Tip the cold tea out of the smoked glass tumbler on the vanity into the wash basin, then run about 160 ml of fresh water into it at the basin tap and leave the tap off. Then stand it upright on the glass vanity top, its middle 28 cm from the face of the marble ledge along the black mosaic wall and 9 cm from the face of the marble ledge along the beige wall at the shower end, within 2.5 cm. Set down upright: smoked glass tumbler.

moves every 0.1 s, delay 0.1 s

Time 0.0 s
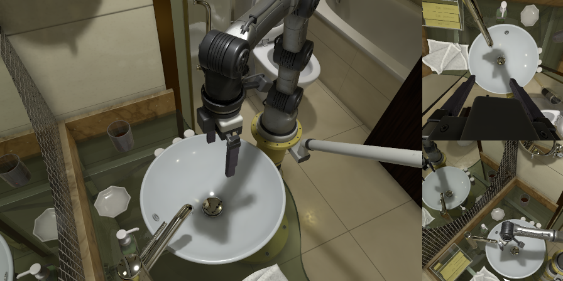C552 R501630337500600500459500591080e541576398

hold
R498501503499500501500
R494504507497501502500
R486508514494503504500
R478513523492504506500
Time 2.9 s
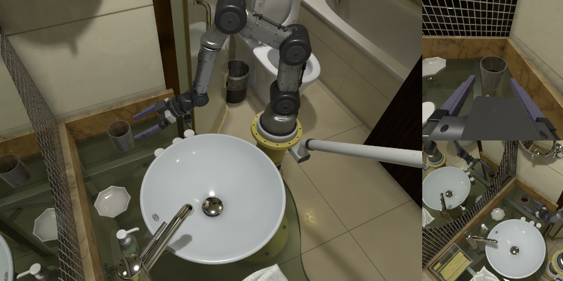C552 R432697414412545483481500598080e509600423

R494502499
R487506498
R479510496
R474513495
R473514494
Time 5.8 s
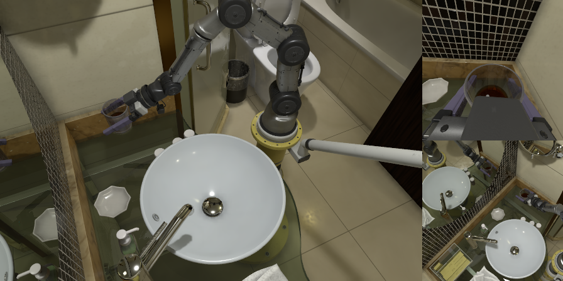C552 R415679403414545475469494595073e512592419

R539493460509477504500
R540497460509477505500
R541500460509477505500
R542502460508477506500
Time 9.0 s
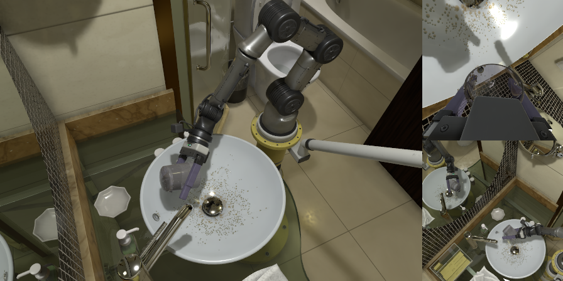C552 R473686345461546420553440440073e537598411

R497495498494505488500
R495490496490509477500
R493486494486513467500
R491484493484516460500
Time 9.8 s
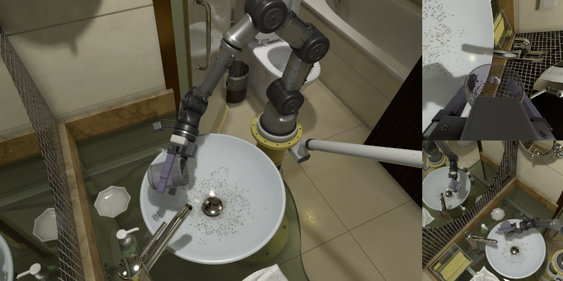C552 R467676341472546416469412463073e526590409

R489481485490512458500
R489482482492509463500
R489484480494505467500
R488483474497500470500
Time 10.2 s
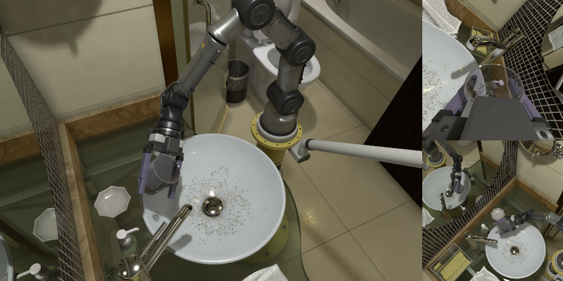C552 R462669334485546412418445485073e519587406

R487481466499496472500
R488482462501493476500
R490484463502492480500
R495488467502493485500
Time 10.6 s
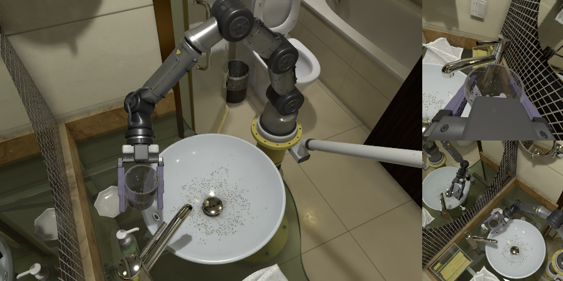C552 R456660318513546412403486479073e503593396

R501491473502495490500
R508494477501498495500
R513497479500500498500
R513499484500500499500
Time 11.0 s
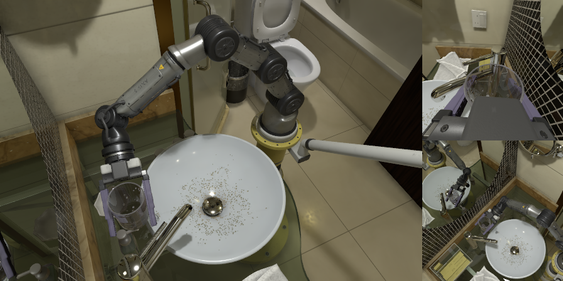C552 R457657307524546415404499472073e500597391

R511498488
R507491492
R501483496
R498481498
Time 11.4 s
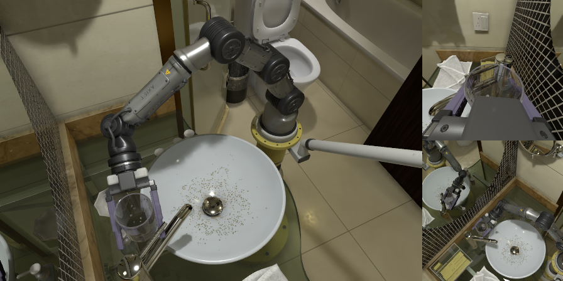C552 R462655301525546415404500472073e503595389

R498484498
R499491498
R500496500
R495499507
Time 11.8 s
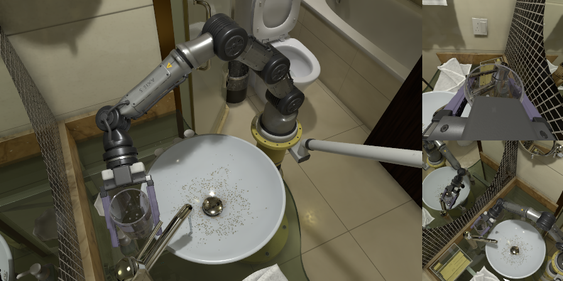C552 R461650301525546415404500472073e504594389

R489501515
R484507527500501500500
R483512536500503500500
R493520538500506500500
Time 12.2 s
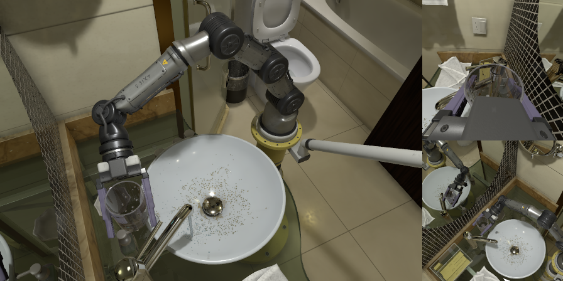C552 R457651307524545414404500473073e502595392

R506528535501508500500
R515531532501510500500
R519532529501511500500
R523533526501511500500
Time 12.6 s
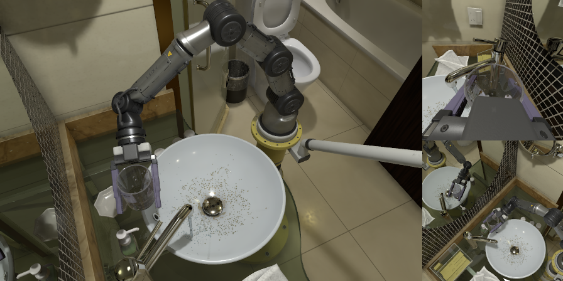C552 R458662323514545412401500484073e505591400

R525533523500511500500
R528533518500511500500
R531532511501511500500
R535529500501511500500
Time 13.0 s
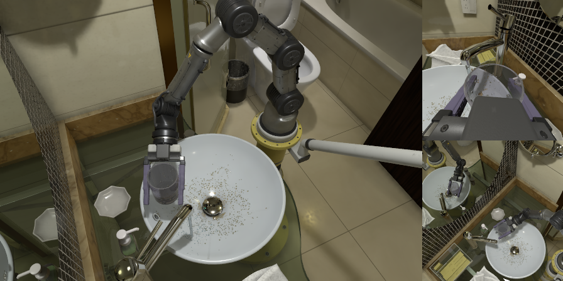C552 R469676333498545411400500502073e511590404

R536525492500511500500
R529519491500509500500
R519513491501506500500
R505505475501503500500
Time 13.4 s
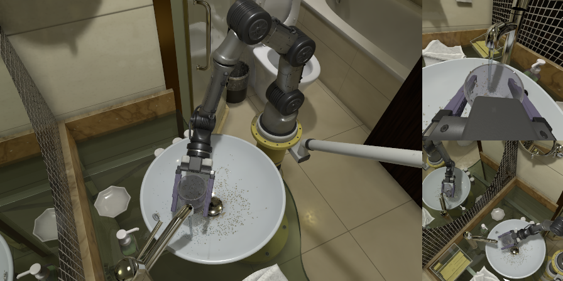C552 R484688331484545412402500518073e518592399

R493498459
R492487465
R496476482
R498480494
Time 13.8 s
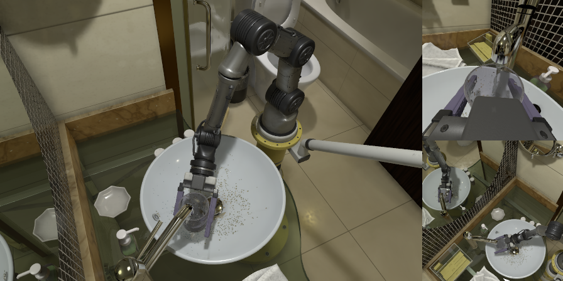C552 R484687318482546413402500521073e520593392

hold
hold
hold
hold
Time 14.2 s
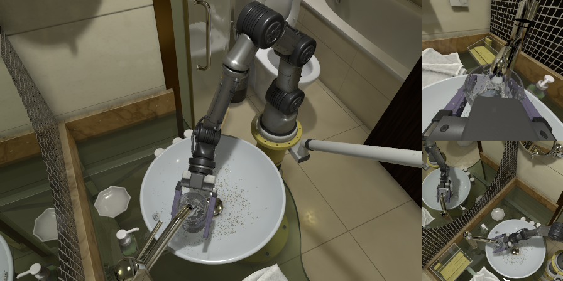C552 R483682316481546413402500521073e523590393

hold
hold
hold
hold
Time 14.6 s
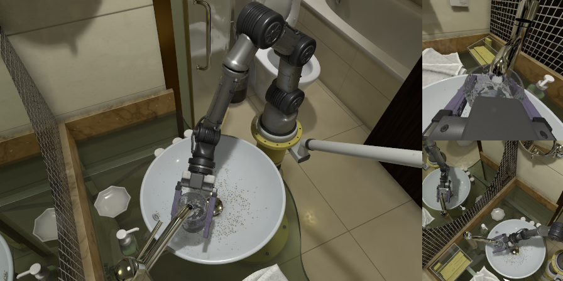C552 R483682317481546413402500521073e523590393

hold
hold
hold
hold
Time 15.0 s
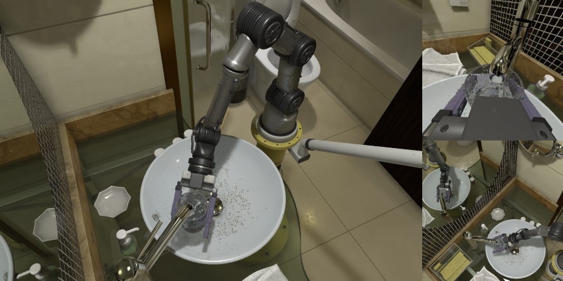C552 R483682317481546413402500521073e522590393

hold
hold
hold
hold
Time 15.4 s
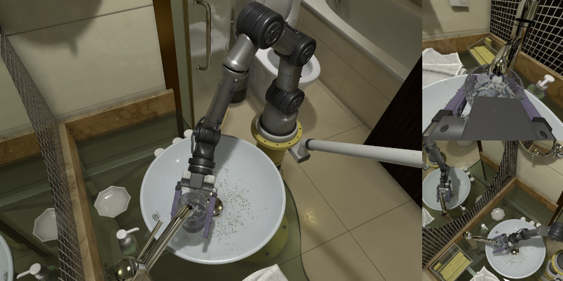C552 R483682317481546413402500521073e522590393

hold
hold
hold
hold
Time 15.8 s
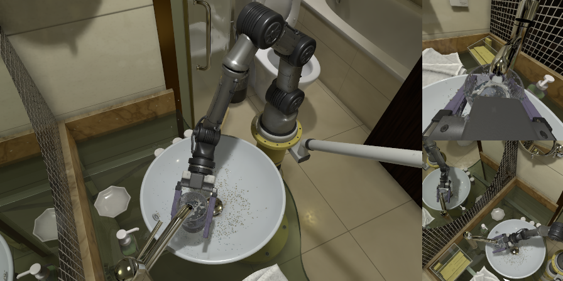C552 R483682317481546413402500521073e522590393

hold
hold
hold
hold
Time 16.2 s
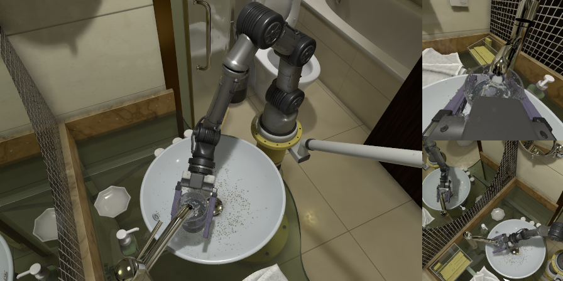C552 R483682316481546413402500521073e522590393

R501512502
R502523507
R505517524
R506504538
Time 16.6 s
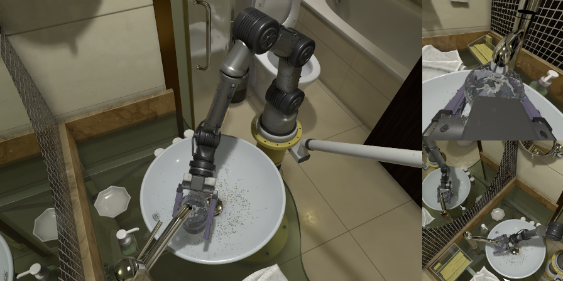C552 R483688318482546413402500521073e520593392

R497495531500498500500
R485489518500495500500
R473480514500491500500
R465473515500489500500
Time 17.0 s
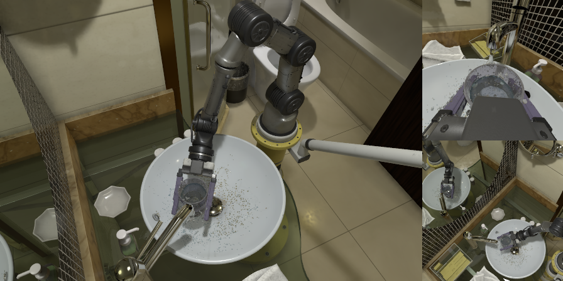C552 R481686331486545412401500515073e516591401

R465466507501488500500
R469461496501488500500
R474458486500489500500
R478457479500490500500
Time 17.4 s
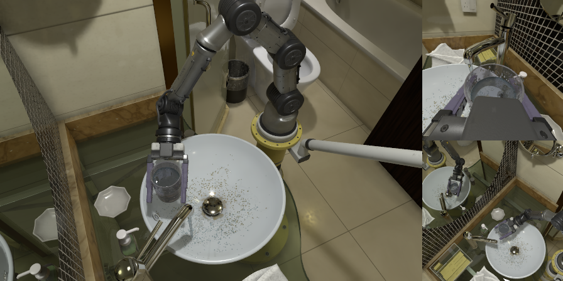C552 R467673333501546411400500499073e512588404

R481457475500490500500
R482458474500490500500
R485460472499491500500
R489463471499492500500
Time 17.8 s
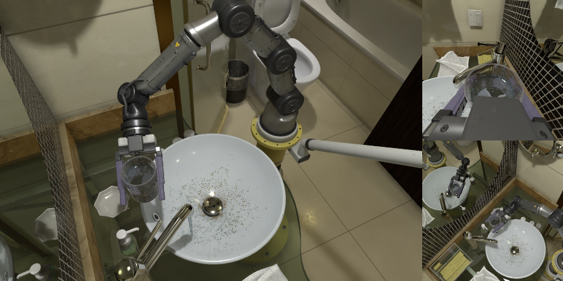C552 R458654323515546413401500483073e508589401

R495471472500493500500
R501479474500495500500
R508489474
R514496475
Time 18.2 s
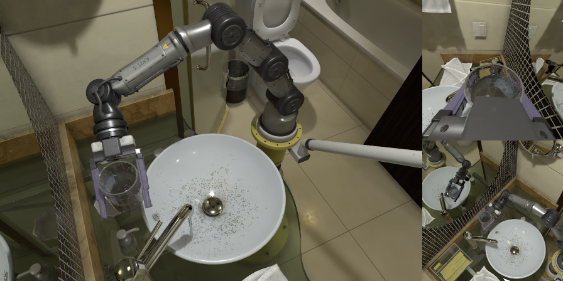C552 R456641311524546415404500473073e503592394

R515499478
R513501483
R508509491
R503516499
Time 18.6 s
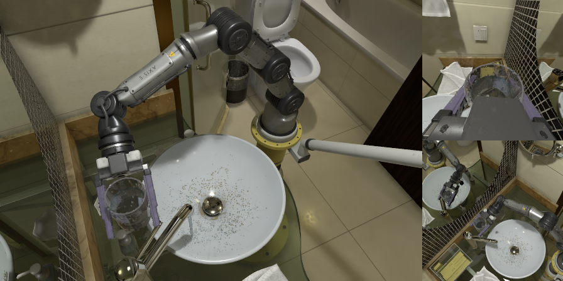C552 R462641301524546414404500473073e506592390

R501519503
R501519503
R500512502
hold
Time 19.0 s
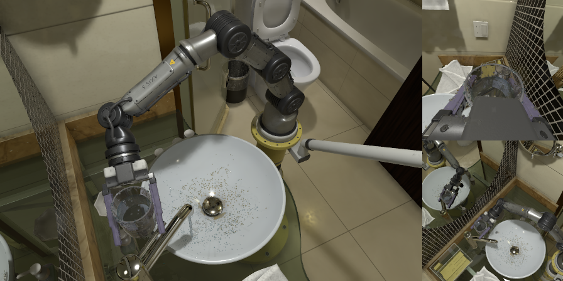C552 R463648301525545414404501473073e505593389

hold
hold
hold
hold
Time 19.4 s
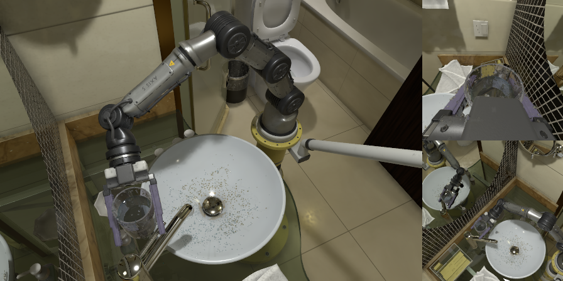C552 R463649301525545414404501473073e505593390

hold
hold
R500498501
R499492503
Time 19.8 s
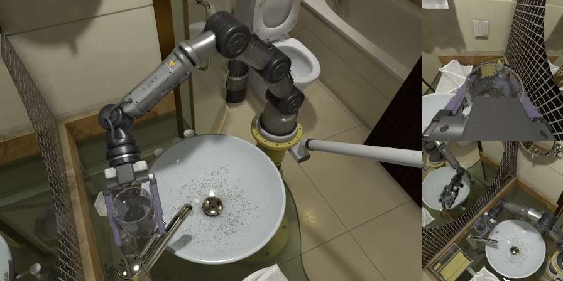C552 R463649301525545414404501473073e505593390

R494489512500501501500
R488491523500504500500
R485499534500508500500
R485506543500512500500
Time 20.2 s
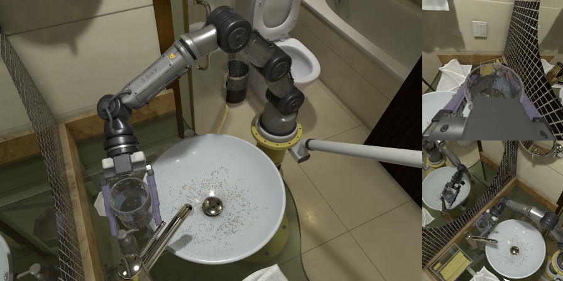C552 R460646306522545414403500475073e506591393

R485510547500516500500
R486512548501518500500
R488512548501518500500
R489512548501517500500
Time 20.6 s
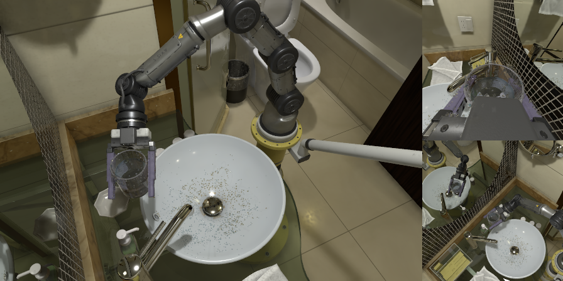C552 R454650326502545411400500498073e512586404

R489513547501518500500
R489513547501518500500
R490513547501518500500
R490513546501518500500
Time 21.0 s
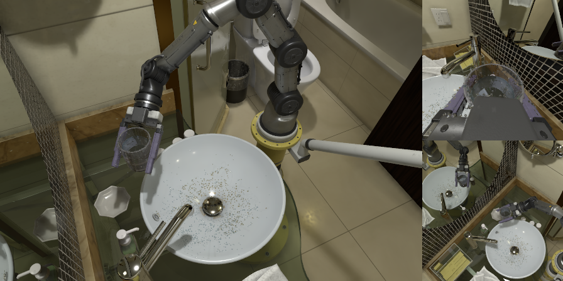C552 R449656348477545414403500525073e520582412

R491513546500518500500
R491513547500518500500
R490513547501518500500
R491513547501518500500
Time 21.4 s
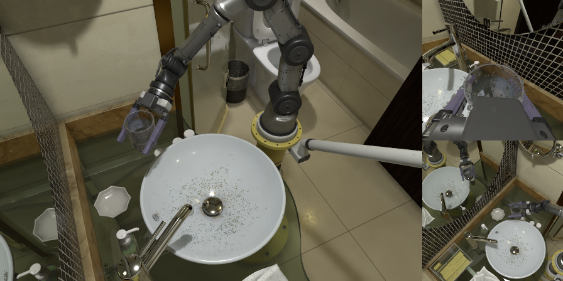C552 R444662371452545425416500554073e525581419

R491513547500518500500
R491514547500518500500
R491516548501518499500
R492518548501518499500
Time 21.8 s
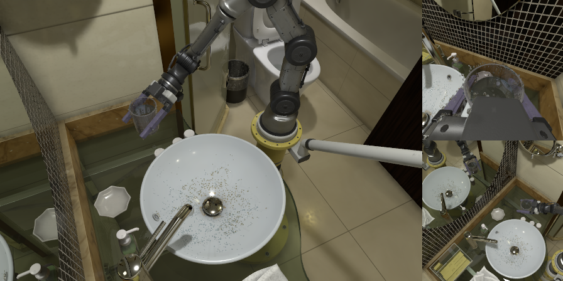C552 R441668390435545439431500573073e526582422

R492519546500518500500
R493522544500517500500
R494526539500515500500
R495529532500512500500
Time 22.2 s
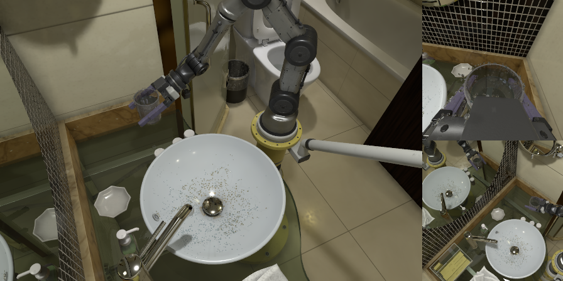C552 R438677410421545458453500588073e523586427

R497535520501508500500
R498540509
R500539502500501500500
R500533500
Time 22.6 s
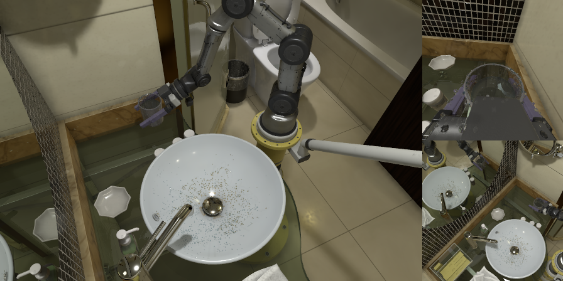C552 R436692420417545468464499593073e513596432

R500524500
R500517500
R501514500500500499500
R501512500
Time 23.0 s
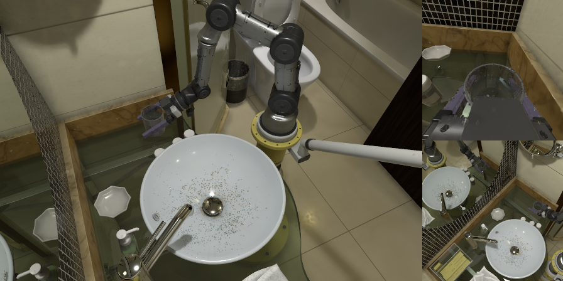C552 R436704420416545468464500593073e504605435

R501511500
R500509500
hold
hold
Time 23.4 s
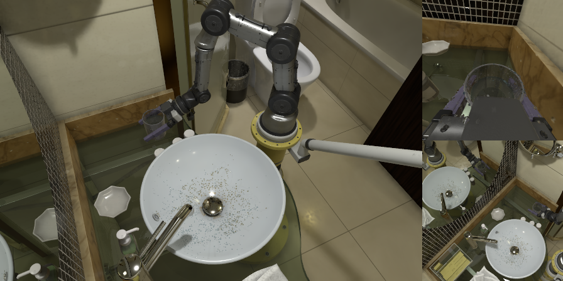C552 R436709420417545468465500594073e501609436

hold
R500500500500500500510
hold
hold
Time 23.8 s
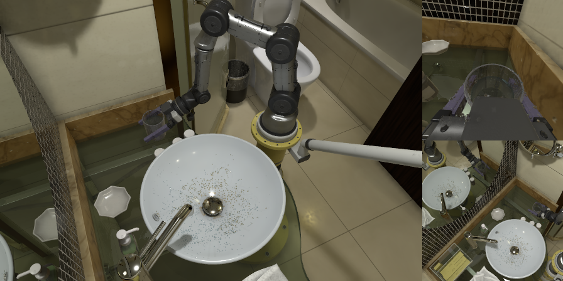C552 R436709420416545468464500593080e501610436

hold
R503499500500500499500
R506494502501500498500
R511488504501500497500
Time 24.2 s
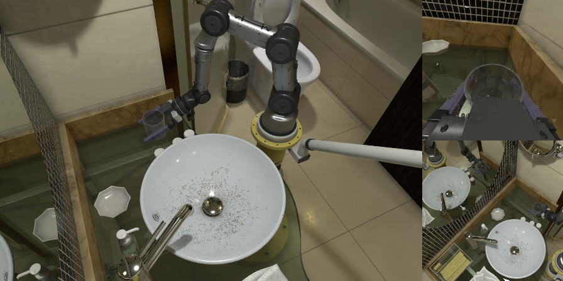C552 R436709420417546468465500593080e501609436

R516482506501500497500
R518478507502500496500
R516475506502500495500
R513471505502500493500
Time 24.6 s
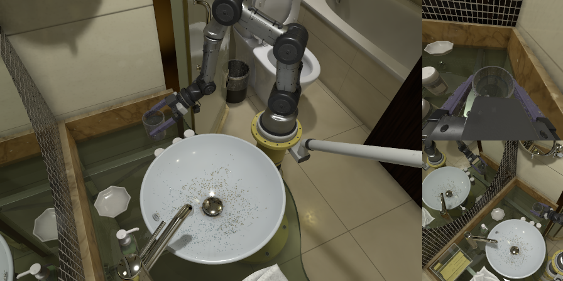C552 R443702422419550470464499593080e511600435

R511465504503500492500
R508462503503500492500
R505462501503500491500
R503468500502500492500
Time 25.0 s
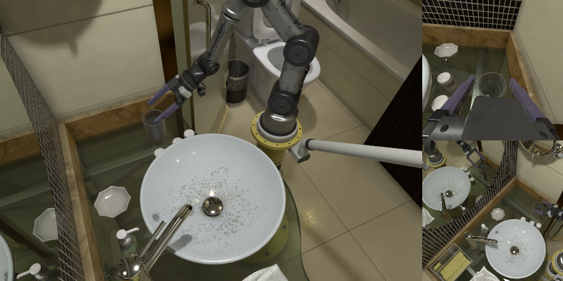C552 R448687424425560472465500594080e527585429

R502478501501500495500
R501489501
R500496500
R500499500500500500500
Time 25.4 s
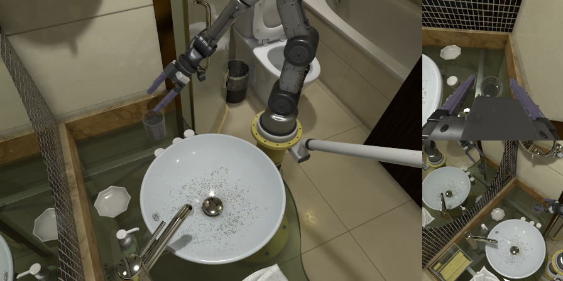C552 R449677425430567474465500594080e535578426

hold
hold
hold
hold
